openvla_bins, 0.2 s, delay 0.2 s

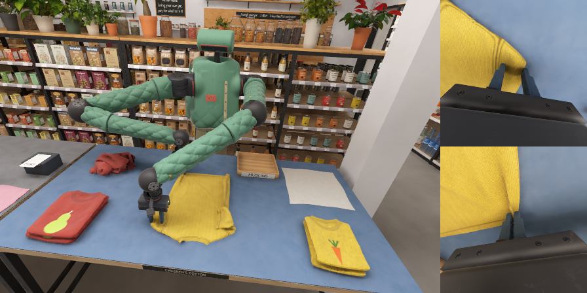R -201 141 1137, -2 87 48, -100 -6 8, 4. L -262 303 858, -5 87 49, -100 -7 3, 34. Base. Camera 711, 5 -87 -49

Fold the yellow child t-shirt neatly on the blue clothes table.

128 128 128 128 128 128 15 130 128 128 128 128 128 61 128 128 128
